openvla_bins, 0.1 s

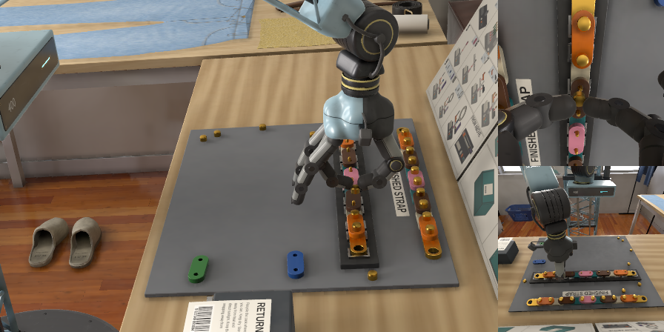R 178 34 1362, 1 88 48, -100 -2 6, 6, tips 0 -18 158, 30 95 176, 0 12 160, -30 94 176. Camera 1512, -9 -88 -47

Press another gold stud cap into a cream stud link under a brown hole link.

127 130 129 128 128 128 0 128 128 128 128 128 128 128 128 128 128 128 128
